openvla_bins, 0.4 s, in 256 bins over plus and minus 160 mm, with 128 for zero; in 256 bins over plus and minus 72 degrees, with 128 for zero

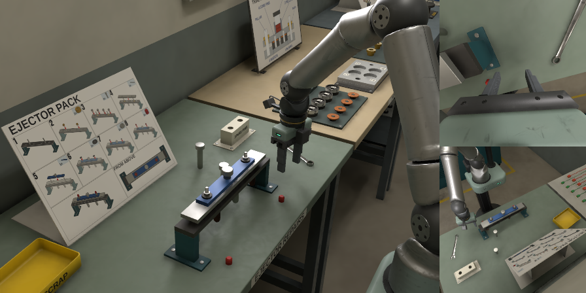R 184 43 1387, -1 87 50, 70 -35 62, 54. Camera 795, 1 -86 -50

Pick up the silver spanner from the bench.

146 91 182 128 143 137 125
